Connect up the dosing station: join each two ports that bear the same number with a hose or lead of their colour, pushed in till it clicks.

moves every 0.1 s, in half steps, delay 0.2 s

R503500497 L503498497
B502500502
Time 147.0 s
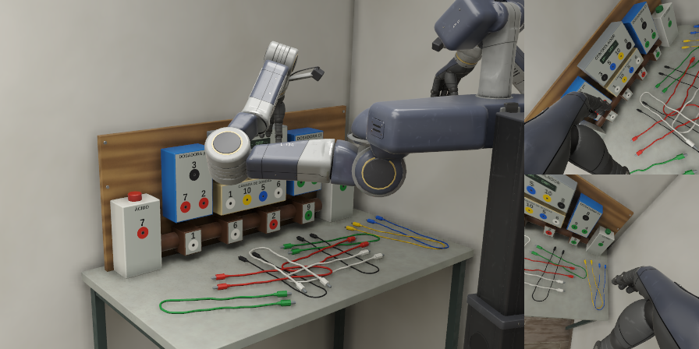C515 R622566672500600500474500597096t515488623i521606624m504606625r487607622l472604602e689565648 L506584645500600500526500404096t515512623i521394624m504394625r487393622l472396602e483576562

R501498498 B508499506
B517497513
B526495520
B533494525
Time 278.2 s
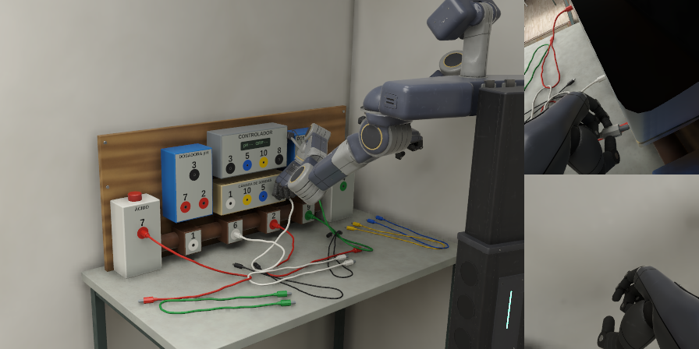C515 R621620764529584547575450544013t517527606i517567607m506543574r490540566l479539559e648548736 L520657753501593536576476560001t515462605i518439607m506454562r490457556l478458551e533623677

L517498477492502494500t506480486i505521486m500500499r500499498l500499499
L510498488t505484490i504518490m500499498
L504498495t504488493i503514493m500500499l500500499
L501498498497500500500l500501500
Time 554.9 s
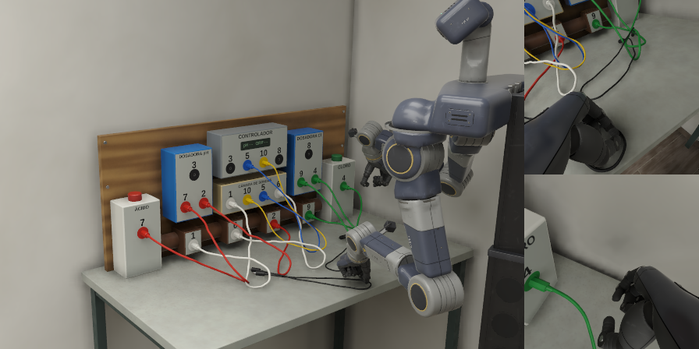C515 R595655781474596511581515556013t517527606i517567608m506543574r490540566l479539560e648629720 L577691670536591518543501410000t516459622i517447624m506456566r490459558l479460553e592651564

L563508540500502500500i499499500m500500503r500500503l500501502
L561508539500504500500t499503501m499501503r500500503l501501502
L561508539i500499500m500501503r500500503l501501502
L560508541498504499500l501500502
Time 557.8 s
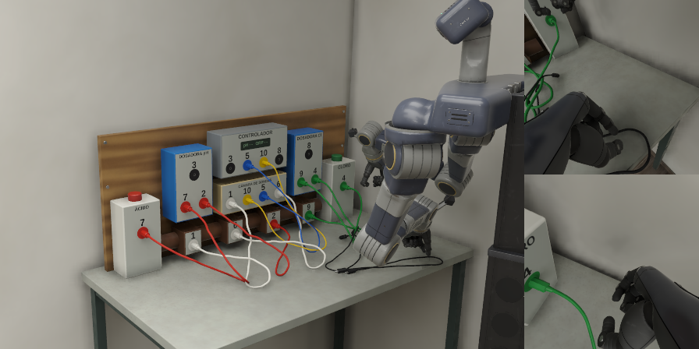C515 R595655781474596511581516556013t517527606i517567608m506543574r490540566l479539560e648629720 L623684711538591514535500406003t515467624i516441625m506457574r490460566l479461559e569645611

L388484468502490501500
L387484469502488501500e488516443
L390488469500488500500
L395492468500492500500
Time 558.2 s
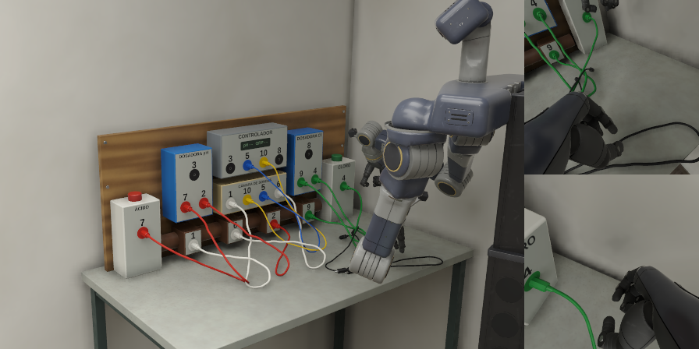C515 R595656781474596511581516556013t517527606i517567608m506543574r490540566l479539560e648629720 L599680704537591518542500409004t515467625i516440625m506457574r490460566l479461559e566650596

L401498471499494502500
L410504473
L421510475500498500500
L433512480
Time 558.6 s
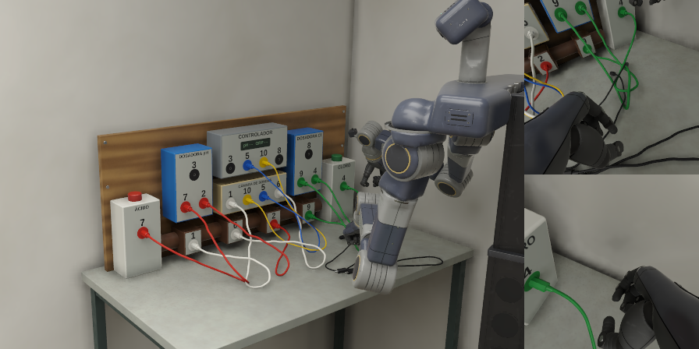C515 R595655781474596511581516556013t517527606i517567608m506543574r490540566l479539560e648629720 L577679698536591519548500412004t515467625i516440625m506457574r490460566l479461559e567652588

L452510485
L472504489
L487502494
hold
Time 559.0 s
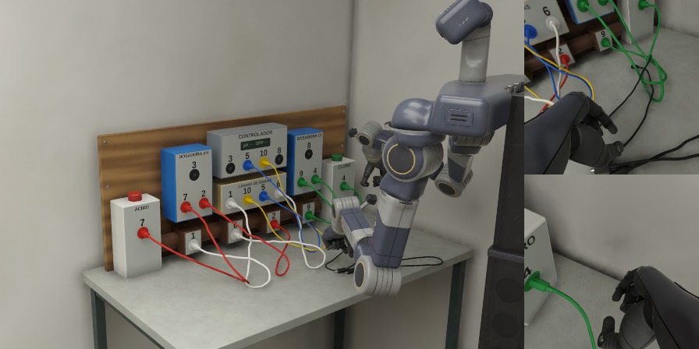C515 R595656781474596511581515556013t517527606i517567608m506543574r490540566l479539560e648629720 L564681695536591520548500412004t515467625i516440625m506457574r490460566l479461559e567652585

hold
hold
L501500498500488500500
L500502500500474500500
